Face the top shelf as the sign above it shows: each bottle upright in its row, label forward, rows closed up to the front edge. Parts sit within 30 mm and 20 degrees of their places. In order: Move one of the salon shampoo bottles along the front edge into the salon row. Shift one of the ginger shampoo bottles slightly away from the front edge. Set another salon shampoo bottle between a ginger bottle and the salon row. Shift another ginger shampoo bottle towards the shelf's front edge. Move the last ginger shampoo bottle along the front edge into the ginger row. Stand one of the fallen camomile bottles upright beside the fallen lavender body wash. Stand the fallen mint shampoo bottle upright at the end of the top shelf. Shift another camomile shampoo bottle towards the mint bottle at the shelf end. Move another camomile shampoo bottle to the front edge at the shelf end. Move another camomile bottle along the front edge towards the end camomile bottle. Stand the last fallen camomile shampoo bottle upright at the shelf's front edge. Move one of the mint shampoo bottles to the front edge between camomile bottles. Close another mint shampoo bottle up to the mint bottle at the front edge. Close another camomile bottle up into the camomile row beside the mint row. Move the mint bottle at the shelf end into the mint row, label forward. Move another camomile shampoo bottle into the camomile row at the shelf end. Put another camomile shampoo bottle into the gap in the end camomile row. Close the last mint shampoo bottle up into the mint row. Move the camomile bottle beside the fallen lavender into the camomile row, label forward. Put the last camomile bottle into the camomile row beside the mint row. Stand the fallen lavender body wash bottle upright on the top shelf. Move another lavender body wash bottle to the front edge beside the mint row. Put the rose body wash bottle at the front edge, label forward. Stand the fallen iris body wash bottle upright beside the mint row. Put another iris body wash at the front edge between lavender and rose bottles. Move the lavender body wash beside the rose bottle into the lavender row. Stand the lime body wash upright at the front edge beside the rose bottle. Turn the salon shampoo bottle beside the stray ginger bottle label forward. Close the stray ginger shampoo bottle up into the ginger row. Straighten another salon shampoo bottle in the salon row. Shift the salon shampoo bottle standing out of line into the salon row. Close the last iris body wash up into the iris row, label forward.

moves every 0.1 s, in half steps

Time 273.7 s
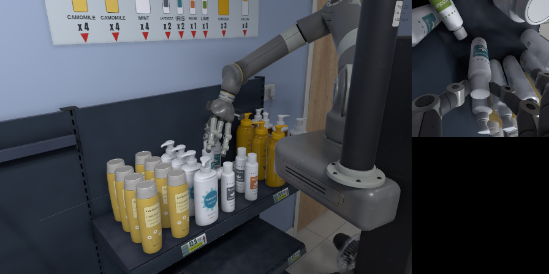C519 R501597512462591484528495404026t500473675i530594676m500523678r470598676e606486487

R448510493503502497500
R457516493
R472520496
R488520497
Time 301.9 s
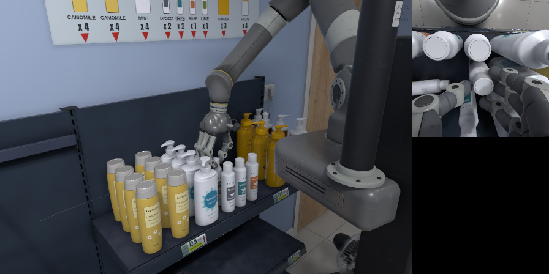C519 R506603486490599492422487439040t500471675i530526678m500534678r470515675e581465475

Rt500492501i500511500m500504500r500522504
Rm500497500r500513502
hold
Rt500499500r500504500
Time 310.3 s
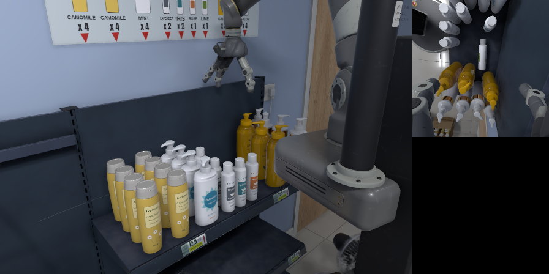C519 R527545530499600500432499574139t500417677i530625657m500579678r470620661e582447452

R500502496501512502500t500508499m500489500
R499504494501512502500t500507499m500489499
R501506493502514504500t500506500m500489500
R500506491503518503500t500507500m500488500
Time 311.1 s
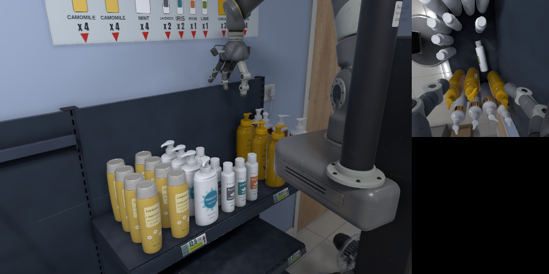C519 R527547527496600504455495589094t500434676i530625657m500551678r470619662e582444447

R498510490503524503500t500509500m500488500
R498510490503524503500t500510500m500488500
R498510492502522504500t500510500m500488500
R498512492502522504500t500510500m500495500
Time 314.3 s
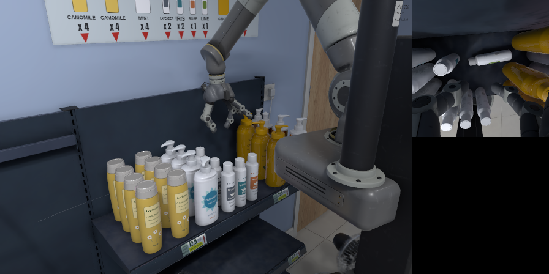C519 R513583521506599510586490550039t500468676i530622659m500530678r470625657e560453455

R491524500500524500500
R491524500500524500500
R491524500500524500500
R492526502500526500500
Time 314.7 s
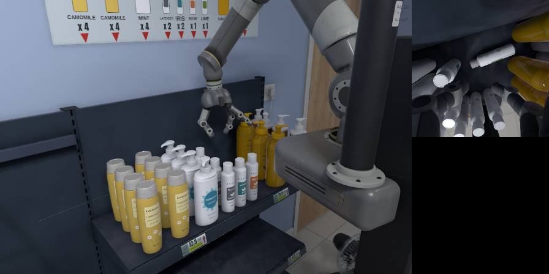C519 R511589520508599509594490533039t500468676i530622659m500530678r470625657e555456457

R493530503501530502500
R489546505501542502500
R485560507498558501500e465542529
R484576508496570502500
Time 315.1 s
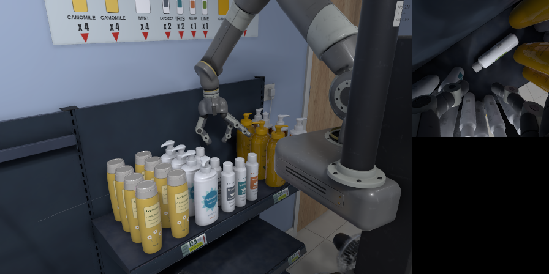C519 R509598521509599505600491501039t500468676i530622659m500530678r470625657e549463462

R489588509497576503500
R495590504497574503500
R504586498498568505500
R510572493501554506500
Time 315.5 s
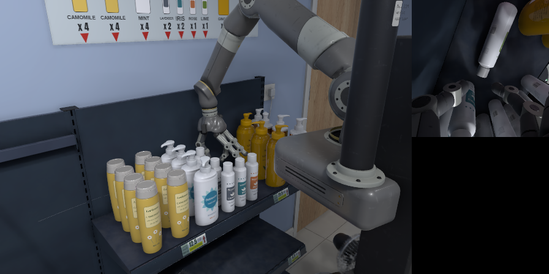C519 R508618522508600497585492447039t500468676i530622659m500530678r470625657e540476469

R514556491500540504500
R512536492500528504500
R509524496501518502500
hold
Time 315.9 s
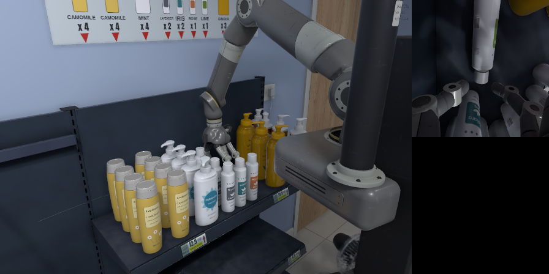C519 R510627521505600496570494429039t500468676i530622659m500530678r470625657e539481471

hold
R500498500
hold
R500506500t500499500m500501500
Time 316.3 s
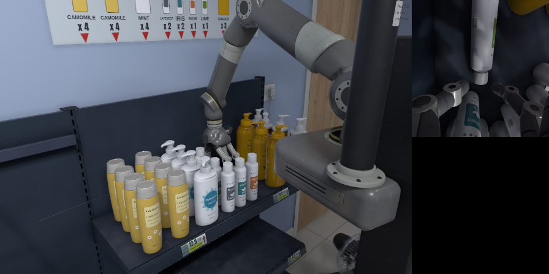C519 R510628521505600496570494428039t500468676i530622659m500530678r470625657e539481471

R502530499e483520501
R504554498t500504500i500502498m500495500e477536506
R503558497t500512500m500487500e484540512
R504546498e491532513
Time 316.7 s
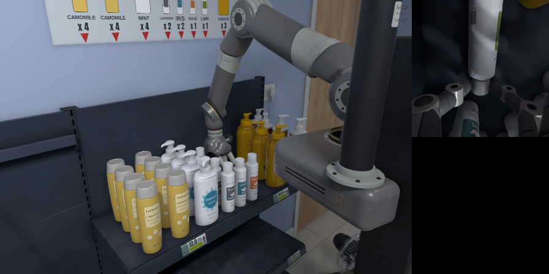C519 R511638520505600496570493428027t500473676i530621660m500524679r470625657e535488473

R504524498t500512500i500503497m500493499e496516506
Rt500500499i500503497m500494497r500499501e499506503
Rt500503498i500500499m500487495r500494505
Rt500507496i500496503m500480492r500493506
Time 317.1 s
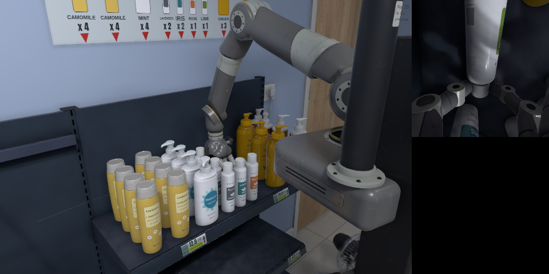C519 R511640520505600496570494429026t500474676i530618663m500523678r470622659e535489474

Ri500494505m500483494r500493506
Rt500509497i500495504m500484495r500492506
Ri500496503r500492506
R501502497i500496502r500492506
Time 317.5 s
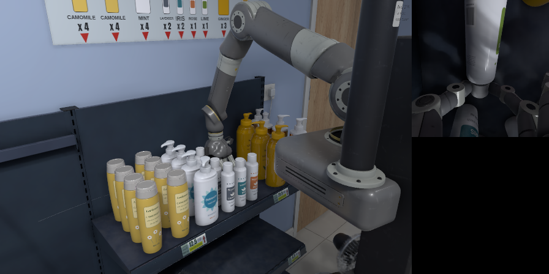C519 R511640520505600496570494429026t500474675i530611668m500523677r470613667e535489474

Ri500497502r500492505
Ri500498501r500492505
R500496500i500495503r500494504
R500486500i500496503r500493504
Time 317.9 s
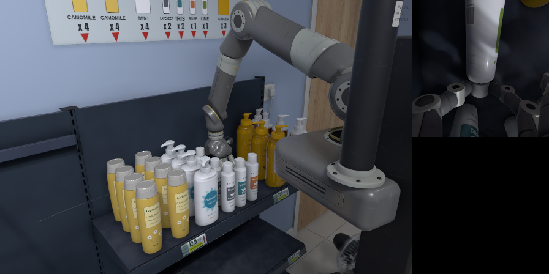C519 R511639520505600496570494428025t500474675i530606671m500523677r470604672e535489474

R501464497i500496502r500496502
R501442497
R501428502i500501499r500498501
R503426503i500497501r500497501
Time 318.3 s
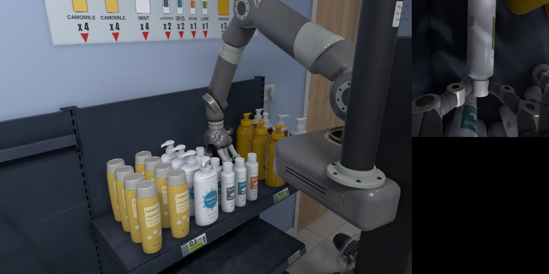C519 R511626520504600496570494429025t500474675i530604672m500522678r470600674e537481470

R505426506
R508426507
R510428508t500510497i500495502m500486495r500497501
R511430510498500501500
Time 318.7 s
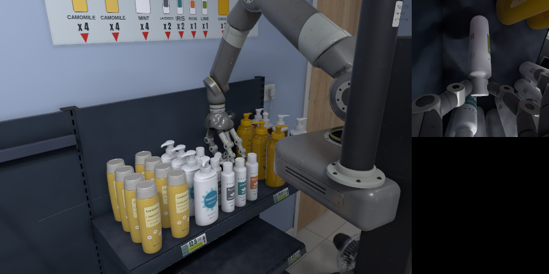C519 R513610522504600496570494429024t500474675i530598675m500521678r470596676e541471464

R516434517497500503500t500511497i500495502m500485495e535468495
R522440523492500506500e545476508
R521456521482500517500
R516474517471500529500
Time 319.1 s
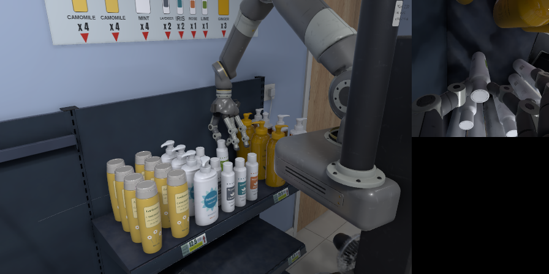C519 R517599526495599486570494429022t500475675i530594676m500521678r470595676e551466466

R514488511466500536500
R509494509464500536500
R502498504476500524500
hold
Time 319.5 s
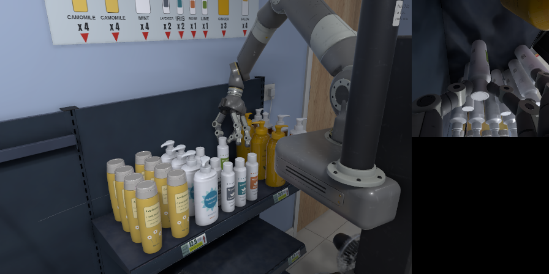C519 R518598527475591467572494430022t500475675i530594676m500521678r470595676e564472478

hold
hold
hold
R503500501
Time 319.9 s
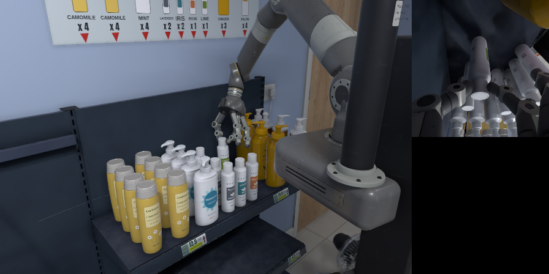C519 R518598527475591467572494430022t500475675i530594676m500521678r470595676e564473478

R502500499
hold
R503500501
hold
